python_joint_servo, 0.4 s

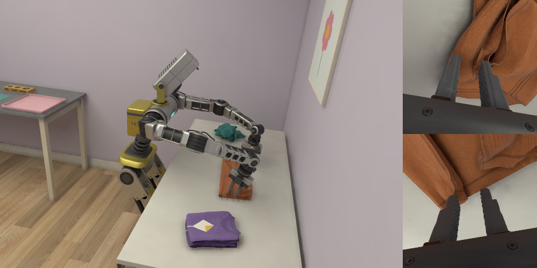R joints 97 29 -121 63 -63 85 -44, 500 -243 815, -31 -2 -95, 90 -34 -29, 27. L joints 88 10 -100 48 -79 87 -47, 554 94 822, -14 -1 -99, -99 -10 14, 24. Torso joints 336. Base. Camera 514 -1608 1735, -13 90 -41, 98 18 8
right.servo_j([1.694, 0.504, -2.116, 1.097, -1.106, 1.490, -0.762])
right.gripper.move(0.027)
left.servo_j([1.528, 0.178, -1.743, 0.845, -1.385, 1.511, -0.817])
left.gripper.move(0.024)
torso.move(0.336)
base.move(0.000, 0.000, 0.000)

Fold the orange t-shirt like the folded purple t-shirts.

right.servo_j([1.768, 0.581, -2.093, 1.211, -1.170, 1.444, -0.878])
left.servo_j([1.603, 0.301, -1.735, 1.049, -1.413, 1.497, -0.817])
